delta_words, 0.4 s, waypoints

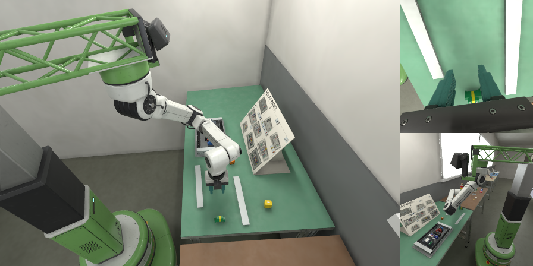R 11 789 462, -1 100 0, 100 1 4, 42. Base. Camera 877, -6 68 73, 100 9 0

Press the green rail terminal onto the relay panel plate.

R right 3 down 12 near 108 tipaway 0
